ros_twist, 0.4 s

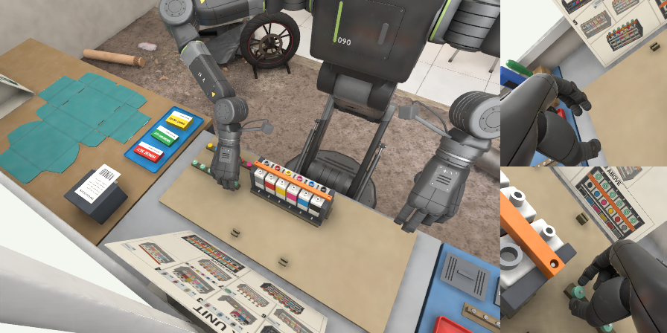R 473 -168 36, 0 0 -100, 95 31 0, 10, tips 15 29 124, 15 64 126, 6 43 75, -10 40 66, -21 39 60. L 421 257 204, 0 0 -100, -100 1 0, 40, tips 15 -19 124, 24 -74 125, 6 -74 125, -10 -41 66, -22 -39 59. Base. Camera 787 156 772, -44 -35 -83, -53 84 -8

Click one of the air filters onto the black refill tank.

right_twist: {linear: {x: -0.001, y: -0.001, z: -0.006}, angular: {x: 0.00, y: 0.00, z: 0.00}}
right_gripper: {position: 0.000}
right_thumb: {thumb_x: 0.000, thumb_y: 0.009, thumb_z: -0.002}
right_index: {index_x: 0.002, index_y: -0.012, index_z: -0.002}
right_middle: {middle_x: 0.000, middle_y: 0.000, middle_z: -0.003}
right_ring: {ring_x: 0.000, ring_y: 0.000, ring_z: 0.000}
right_little: {little_x: -0.001, little_y: 0.000, little_z: -0.003}
left_twist: {linear: {x: 0.000, y: 0.000, z: 0.000}, angular: {x: 0.00, y: 0.00, z: 0.00}}
left_gripper: {position: 0.040}
left_thumb: {thumb_x: 0.000, thumb_y: 0.000, thumb_z: 0.000}
left_index: {index_x: 0.000, index_y: 0.000, index_z: 0.000}
left_middle: {middle_x: 0.000, middle_y: 0.000, middle_z: 0.000}
left_ring: {ring_x: 0.000, ring_y: 0.000, ring_z: 0.000}
left_little: {little_x: 0.000, little_y: 0.000, little_z: 0.000}
cmd_vel: {linear: {x: 0.000, y: 0.000}, angular: {z: 0.000}}
